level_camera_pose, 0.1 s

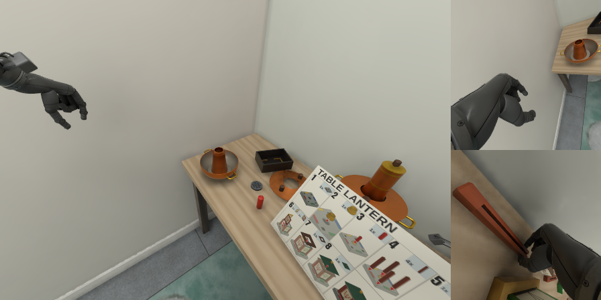R 756 643 121, 7 87 -49, 95 10 30, 8, tips 15 30 125, 15 62 126, 6 43 74, -10 40 66, -21 39 59. L -438 231 449, 0 100 0, -20 0 -98, 24, tips 15 -20 125, 15 -73 125, 6 -43 74, -10 -40 66, -22 -39 60. Base. Camera 660, 0 61 80, 100 0 0
R689661280507587451595510530008t500500500i500500500m500500500r500500500l500500500 L391558362500600500480500402024t500500500i500500500m500500500r500500500l500500500 B500500500

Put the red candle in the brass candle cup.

R689660280507587451595510530000t500503499i500496499m500500497r500500499l500500499 L391558362500600500480500402023
